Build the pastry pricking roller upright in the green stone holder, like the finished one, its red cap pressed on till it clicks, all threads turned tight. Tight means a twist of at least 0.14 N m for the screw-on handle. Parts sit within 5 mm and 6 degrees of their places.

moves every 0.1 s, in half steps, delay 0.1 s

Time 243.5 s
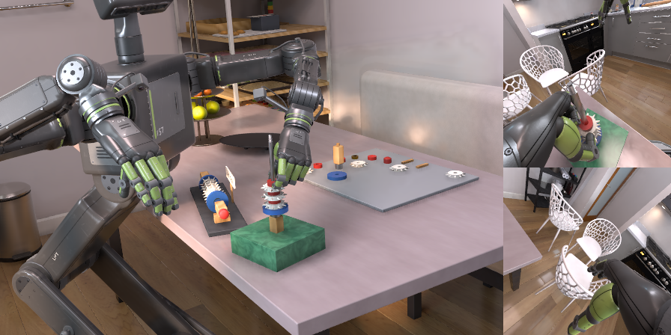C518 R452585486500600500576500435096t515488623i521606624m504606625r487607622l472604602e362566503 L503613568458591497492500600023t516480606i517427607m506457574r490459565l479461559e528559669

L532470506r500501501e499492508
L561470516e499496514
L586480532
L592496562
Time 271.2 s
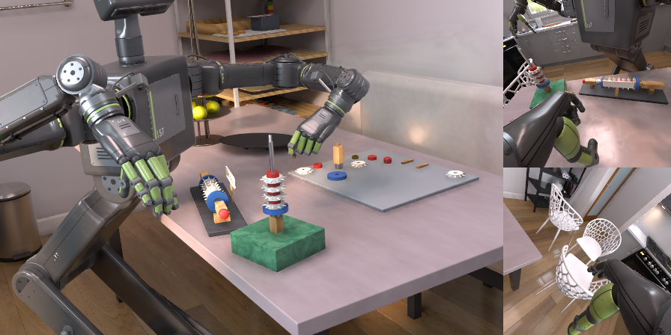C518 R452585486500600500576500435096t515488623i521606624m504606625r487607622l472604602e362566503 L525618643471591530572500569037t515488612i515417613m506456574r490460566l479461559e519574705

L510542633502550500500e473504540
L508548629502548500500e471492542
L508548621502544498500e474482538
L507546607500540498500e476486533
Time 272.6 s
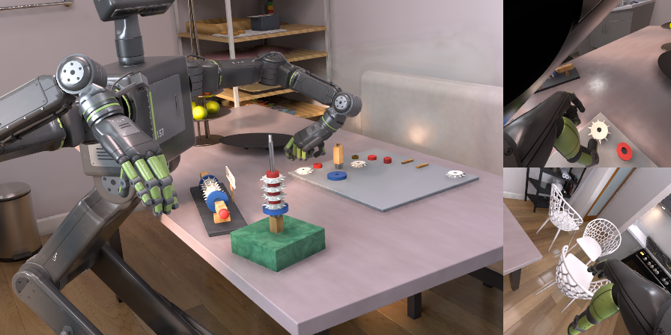C518 R452585486500600500576500436096t515488623i521606624m504606625r487607622l472604602e362566503 L529636692491591542598500520037t515488612i515417613m506456574r490460566l479461559e508573721

L500500498
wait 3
L500502504
L499508508
L499518518
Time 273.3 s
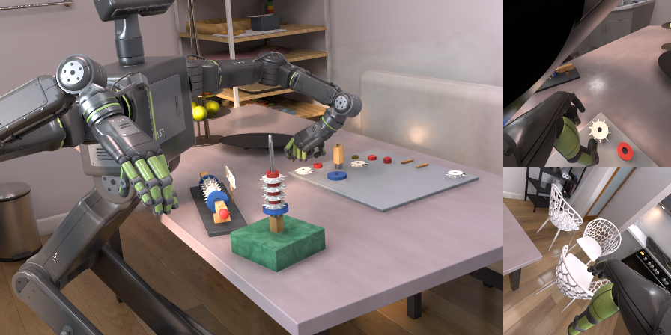C518 R452585486500600500576500435096t515488623i521606624m504606625r487607622l472604602e362566503 L529637692491591542598500520037t515488612i515417613m506456574r490460566l479461559e508573721

L498526526
L498534524
L501536518
L501532508
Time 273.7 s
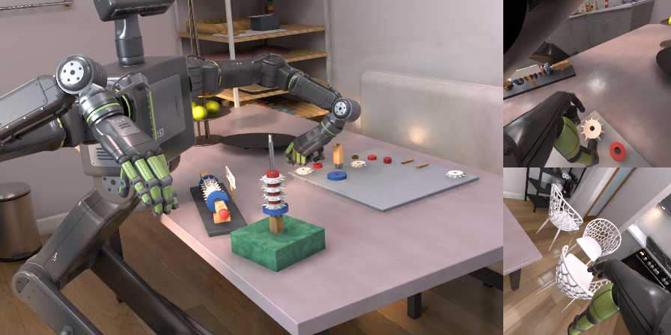C518 R452585486500600500576500435096t515488623i521606624m504606625r487607622l472604602e362566503 L529642696491591542598500520037t515488612i515417613m506456574r490460566l479461559e507575722

L500524500
L500514498
L500508500t501495495i501505494
L500506502
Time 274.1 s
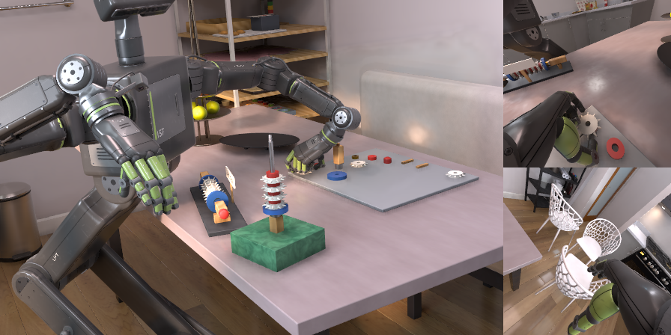C518 R452585486500600500576500435096t515488623i521606624m504606625r487607622l472604602e362566503 L529648697491590542598500520037t515488612i515417613m506456574r490460566l479461559e507577721

L500508504i501505496
L500506504t501496498i501504499
Lt501495499i501505500
Li501505500
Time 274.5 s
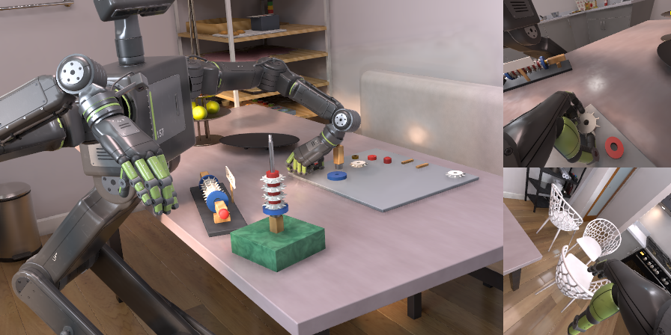C518 R452585486500600500576500435096t515488623i521606624m504606625r487607622l472604602e362566503 L529649697491591542598500520027t516482607i516425608m506456574r490460566l479461559e507577721

Lt500496500i500505500
Li499500500
Li500499500
L500500500t500498500
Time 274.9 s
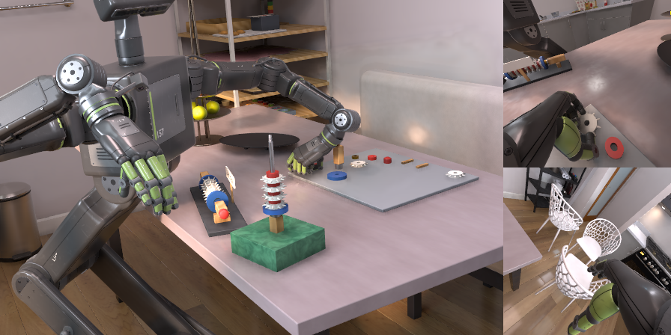C518 R451585486500600500576500435096t515488623i521606624m504606625r487607622l472604602e362566503 L529649697491591542598500520022t517478607i516427608m506456574r490460566l479461559e507577721

Lt500496500
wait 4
Lt500499500
Lt500500499i500503499m500500499
Lt500498498i501505498m500500497r500500497l500499498
Ll501500497
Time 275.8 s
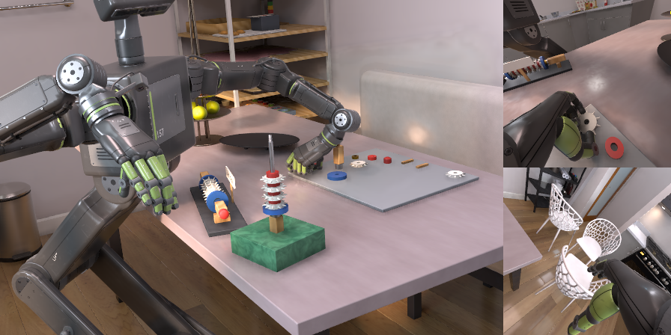C518 R452585486500600500576500435096t515488623i521606624m504606625r487607622l472604602e362566503 L529649697491591542598500520021t517477606i516426608m506456574r490460566l479461559e507577721

Lt500497499m500500497r500500497l501499497
L500494500m500500497r500500497l501499498
L500482498i500503500m500500497r500500497l500500498
L501458490500498500500m500500497r500500497l500500498
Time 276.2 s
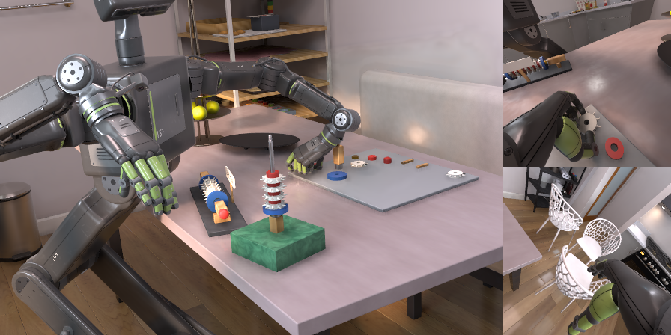C518 R452585486500600500576500435096t515488623i521606624m504606625r487607622l472604602e362566503 L529648697491591542598500520019t517476606i517428607m506456569r490460561l479460555e507577722

L497434478500494500500
L495426446500476500500t500497500i500504499m500500497r500499498l500499498
L493428415500460500500e515478487
L491434397500452500500
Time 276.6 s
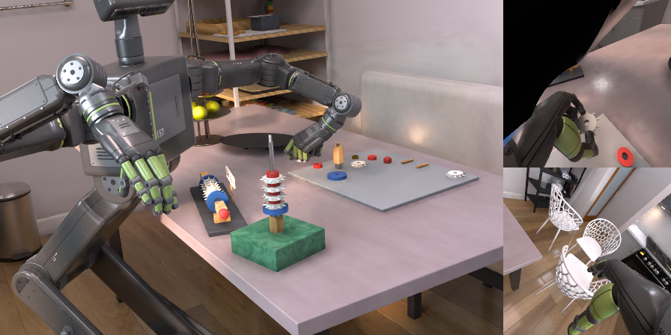C518 R451585487500600500576500435096t515488623i521606624m504606625r487607622l472604602e362566503 L528635689487591540595500531019t517476606i517428608m507456566r490459559l478459553e507574722

L491438393500448500500t501496499m500500499r500499499
L489438391500448502500
L489438391500448502500
L489440391500448500500
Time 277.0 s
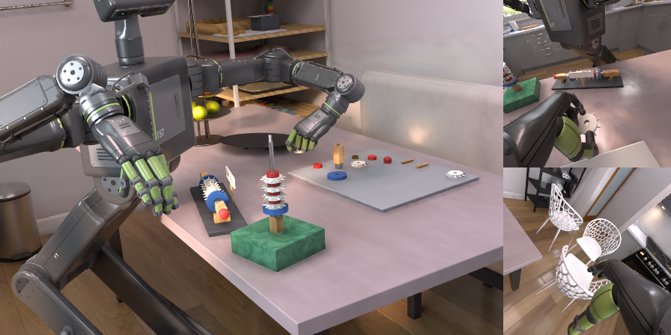C518 R452585486500600500576500435096t515488623i521606624m504606625r487607622l472604602e362567503 L525622666473590533577500563019t517476607i517428608m507456565r490458558l478459552e511571718

L489440391500448500500e513480485
L489440391498448500500e513476483
L489440391498448500500e513478481
L489440391498448500500e513480481
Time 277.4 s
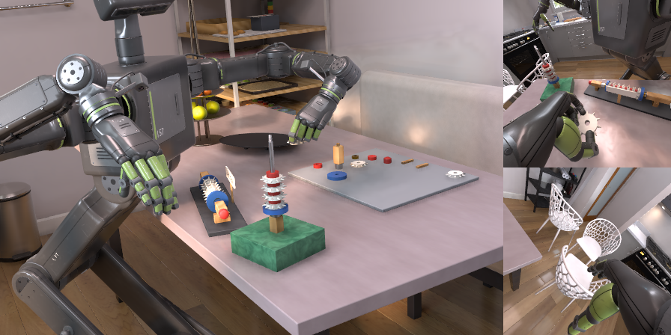C518 R452585486500600500576500435096t515488623i521606624m504606625r487607622l472604602e362566503 L522609642463591521549499587019t517476606i517428608m507456565r490458558l478459552e514567714

L489440393500448500500e513476479
L489438393500448500500e516466471
L487440393498450500500
L487438391498456498500
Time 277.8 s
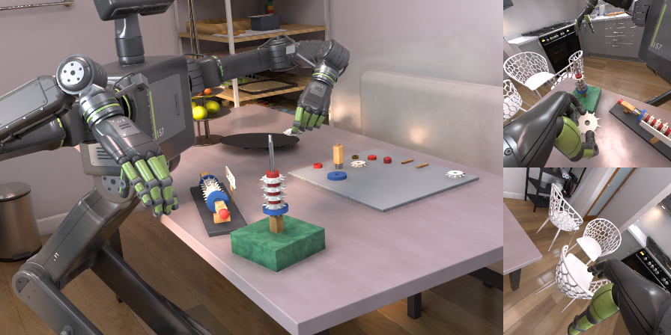C518 R452585486500600500576500435096t515488623i521606624m504606625r487607622l472604602e362566503 L519596618458590507513499599019t517476606i517428608m507456565r490458558l478459552e517561709

L487440391498462498500
L487444387498478500500e527454422
L487452385498492500500e528458402
L487468385e523464397
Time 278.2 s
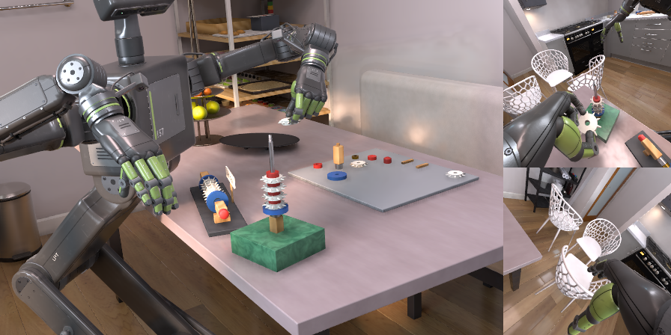C518 R452585486500600500576500436096t515488623i521606624m504606625r487607622l472604602e362566503 L515584594457590497492499600019t517476606i517428608m507456565r490458558l478459552e522553696

L487482391
L490494409
L492502433
L494506464
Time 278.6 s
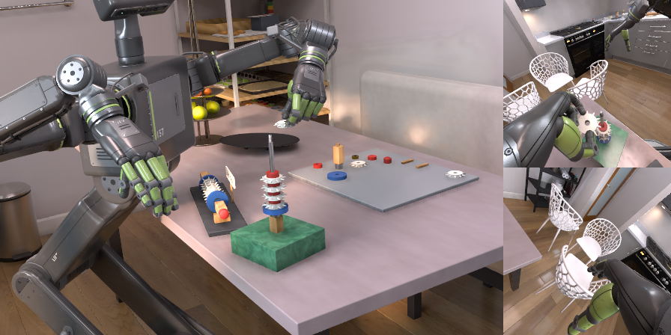C518 R452585486500600500576500435096t515488623i521606624m504606625r487607622l472604602e362566503 L512581571458590497492499600019t517476606i517428608m507456565r490458558l478459552e526547672

L497502484
hold
hold
hold
hold
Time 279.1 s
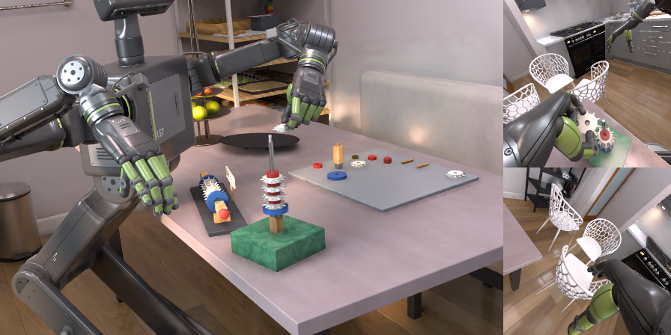C518 R452585486500600500576500435096t515488623i521606624m504606625r487607622l472604602e362566503 L512582569458591497492500600019t517476606i517428608m507456565r490458558l478459552e526548669

hold
L500498504
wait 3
L496498504
L490498503502500502500
L480500501506500506500
L472500500507500508500
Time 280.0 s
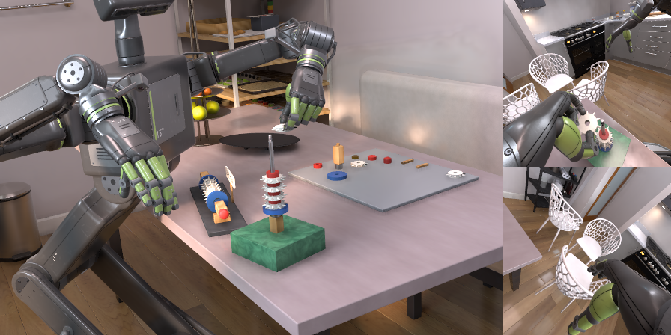C518 R452585486500600500576500435096t515488623i521606624m504606625r487607622l472604602e362566503 L511582569457590497492499600019t517476606i517428608m507456565r490458558l478459552e526547669

L468500500507500508500e497488490
L470500500
L478504501502500502500
L490508503
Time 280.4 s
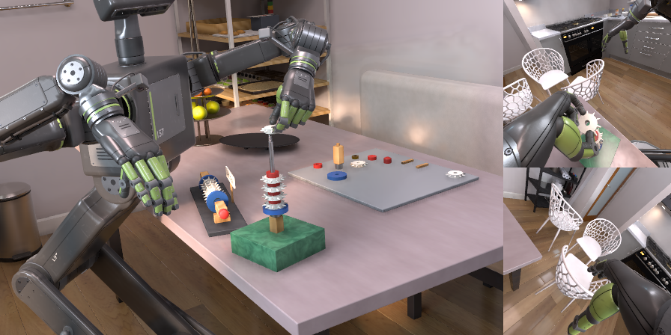C518 R452585486500600500576500435096t515488623i521606624m504606625r487607622l472604602e362566503 L504582568453588501492494600019t517476606i517428608m507456565r490458558l478459552e526546668

L496512504
L498518502
L500524502
L500528502
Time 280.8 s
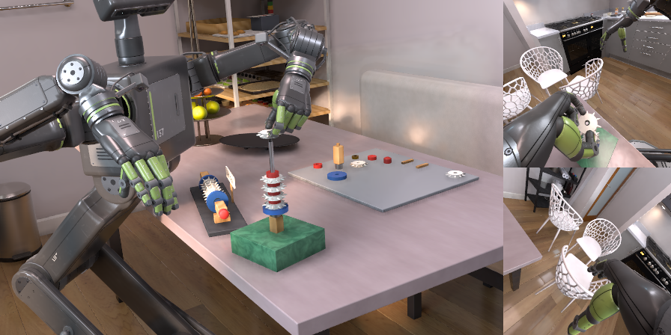C518 R452585486500600500576500435096t515488623i521606624m504606625r487607622l472604602e362566503 L503585569452588502492494599019t517476606i517428608m507456565r490458558l478459552e526547668

L500538502
L500548502
L500552504e504520498
L500552504e504520500
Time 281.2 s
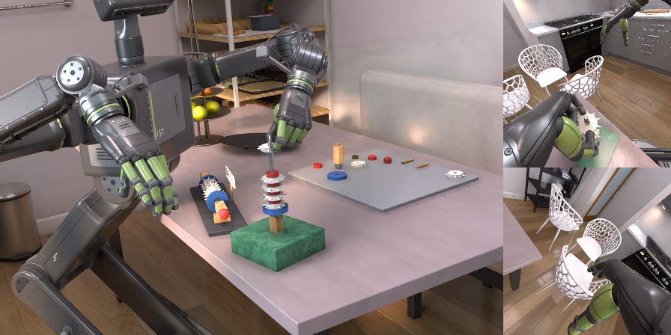C518 R452585486500600500576500436096t515488623i521606624m504606625r487607622l472604602e362566503 L503593568452588502492494599019t517476606i517428607m507456565r490458558l478459552e527551668

L500544502e504520500
L500532502e502514496
L498516502
L498506504t500497499i500502500
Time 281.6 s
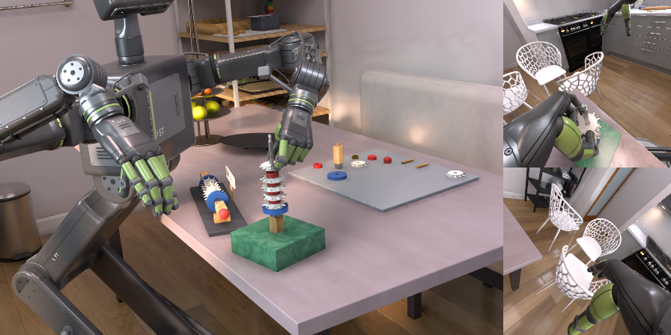C518 R452585486500600500576500435096t515488623i521606624m504606625r487607622l472604602e362566503 L503603568452588502492494599019t517476606i517428607m507456565r490458558l478459552e528555668

L500500502t500499500i500501500
L500502502t500501500i500499500
Lt500504500i500497499
Lt498506501i499495500
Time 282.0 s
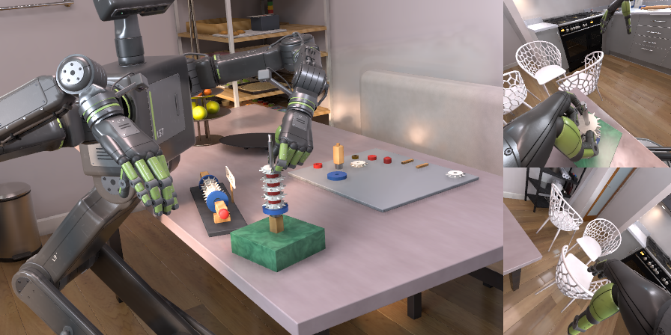C518 R452585486500600500576500435096t515488623i521606624m504606625r487607622l472604602e362566503 L503604568452588502492494599019t517476607i517428608m507456565r490458558l478459552e528556668

Lt499507501i499493501m500501504r500500502l500500502
Li499496500m500500506
Li500499500m500500506r500501506l500502505
Lm500500505
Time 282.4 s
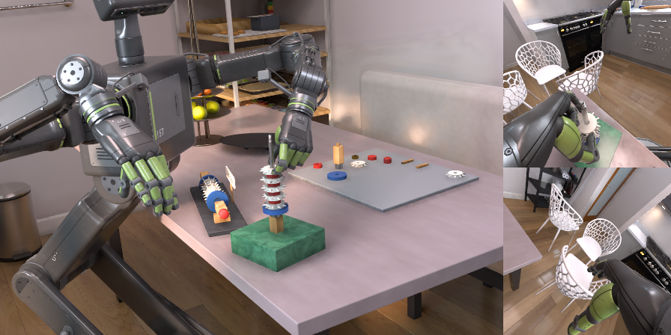C518 R452585486500600500576500436096t515488623i521606624m504606625r487607622l472604602e362566503 L503604568452588502492494599030t516484608i516421608m507456570r490458560l478459554e528556668

L502494502r500501505l501501504
L506486502m500500502
L516476505
L533470510l500500501
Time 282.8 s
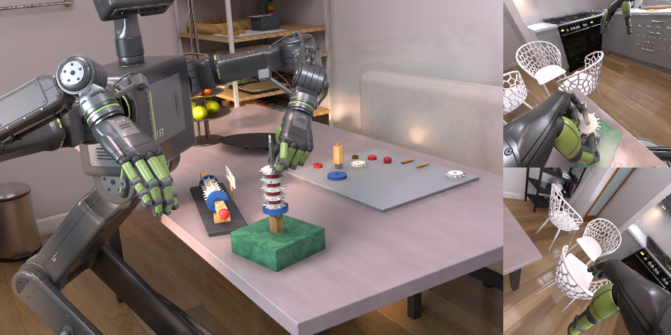C518 R452585486500600500576500436096t515488623i521606624m504606625r487607622l472604602e362566503 L504603568452588502492494599030t516484607i516422608m507457573r490460565l479461559e528555668

L563474524500496500500m500500501
L577484547500488500500
L563504586500466500500e488490599
L539518617500448498500t500496499i500505500e471478640
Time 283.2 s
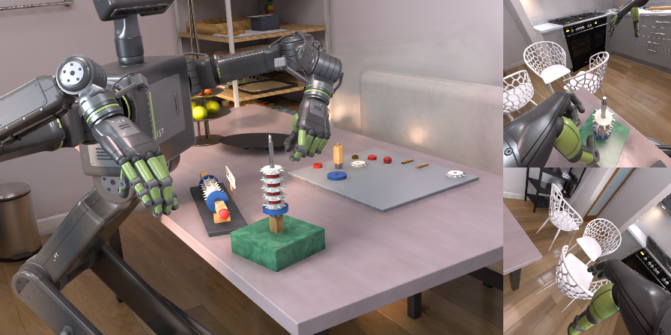C518 R452585486500600500576500435096t515488623i521606624m504606625r487607622l472604602e362566503 L515598573452588500488494599030t516484607i516422608m507457574r490460566l479461560e528556673

L522524634498442498500e452480655
L513526635498440498500t500496499
L512528633500440498500t500497499i500502499m500500499l500500499
L510528629500440498500t500501500i500501500
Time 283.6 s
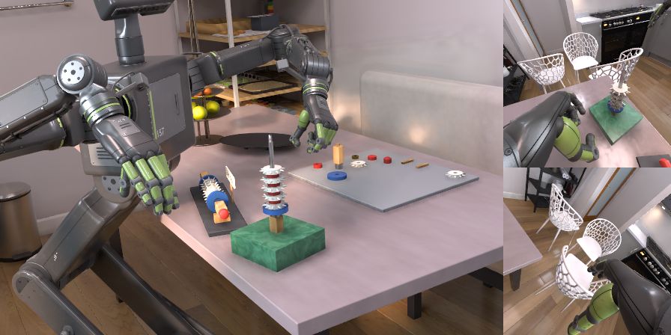C518 R452585487500600500576500436096t515488623i521606624m504606625r487607622l472604602e362566503 L522604599458588480449495586024t516480607i516426608m507457574r490460566l479461560e518552705

L510528629502440498500t500501500i500502500
L512530631502440498500t500498500i500504499m500500498r500500498l500500498
L514530631502440498500t500499500i500499500m500500501r500500501l500500501
L514532631502440500500i500498500r500500501
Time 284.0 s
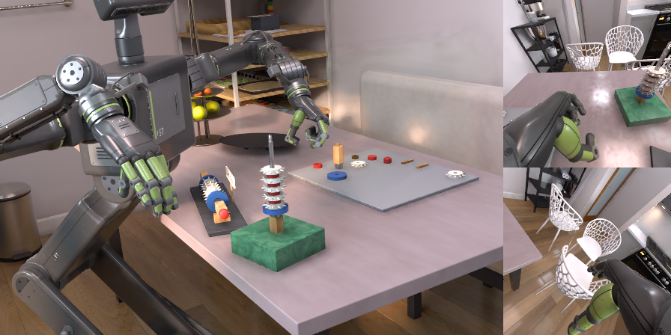C518 R451585486500600500576500435096t515488623i521606624m504606625r487607622l472604602e362566503 L526611629475589462414497551021t516479606i517430607m507456573r490460565l478461558e491563736

L516532631504440500500
L516532631504440498500e371558542
L516532629504440498500e376554528
L514532627504440500500e387546515
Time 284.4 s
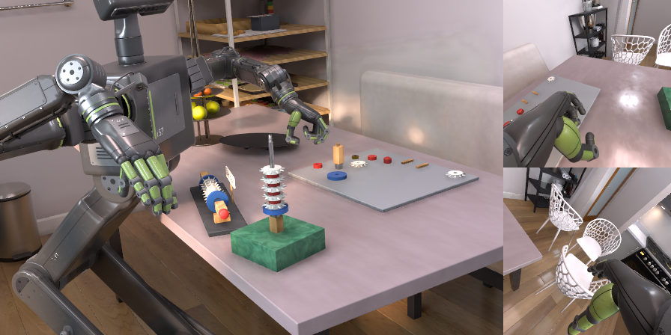C518 R451585487500600500576500436096t515488623i521606624m504606625r487607622l472604602e362566503 L529617657495589455400498508022t516479606i517427607m507456574r490460566l478461560e463575746

L516536629506440500500e399536506
L516540627506438500500e416528499
L516544625504438500500e430526494
L514548619504440500500e446528491
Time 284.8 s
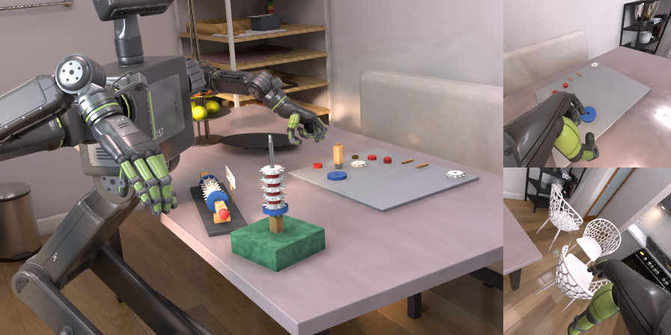C518 R451585487501600500576500435096t515488623i521606624m504606625r487607622l472604602e362566503 L532624680512590458405499470022t516479606i517427607m507456574r490460566l478461560e448581747

L513548607504446500500
L512542591504456500500
L510534571504472500500
L509524549502486500500
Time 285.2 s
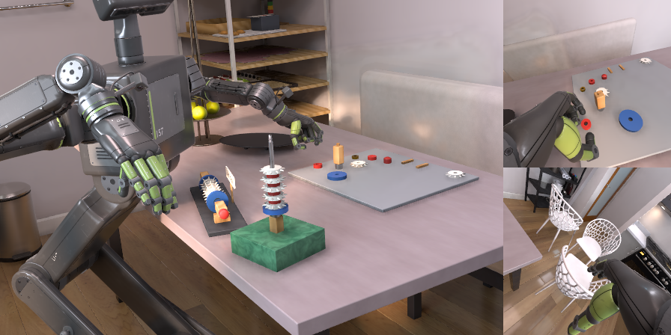C518 R451585487501600500576500435096t515488623i521606624m504606625r487607622l472604602e362566503 L536633703527590467424500436022t516479606i517427607m507456575r490460566l478461560e439585745

L504514526
L503506512
hold
hold
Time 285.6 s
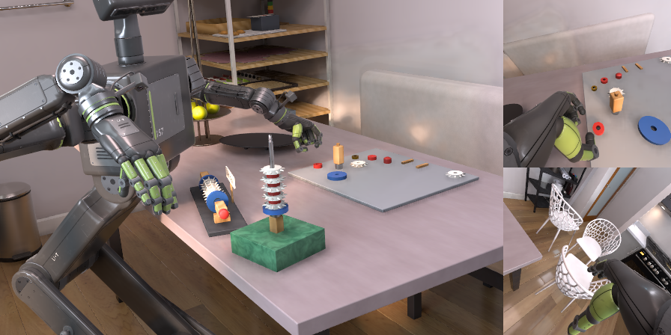C518 R451585487500600500576500436096t515488623i521606624m504606625r487607622l472604602e362566503 L537637711530590469428500431022t516479606i517427607m507456575r490460566l478461560e437585745

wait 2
L502500498
L504500496
hold
L502500498
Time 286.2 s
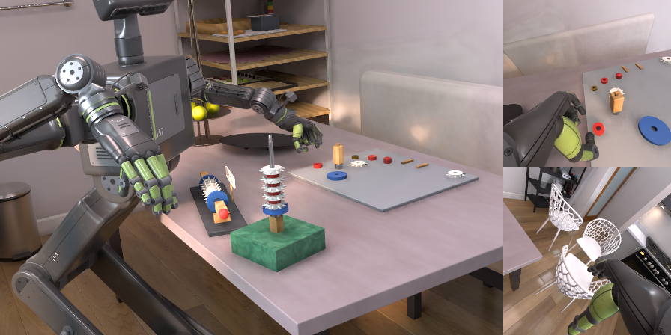C518 R451585487500600500576500435096t515488623i521606624m504606625r487607622l472604602e362566503 L537637710529591469428500431022t516479606i517427607m507456575r490460566l478461560e438585745

hold
hold
L504504498
L506510494e506508498
L513522489
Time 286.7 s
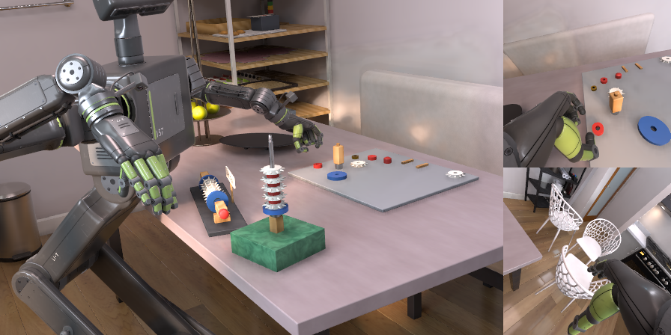C518 R451585487500600500576500435096t515488623i521606624m504606625r487607622l472604602e362566503 L537637710529591469428500431022t516479606i517427607m507456575r490460566l478461560e438585745

L515532485e532496504
L515540485e540482509
L511542489e540476509
L506536492e530482506
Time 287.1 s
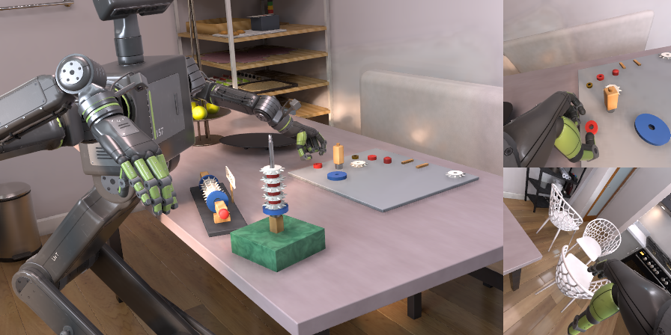C518 R451585487500600500576500435096t515488623i521606624m504606625r487607622l472604602e362566503 L540645707530591469428500431022t516479606i517427607m507456575r490460566l478461560e446584746

L502526498t501495500i500505500e520486503
L502516500e512490503
Li501505500e508490503
L502502500t500498500i500505500
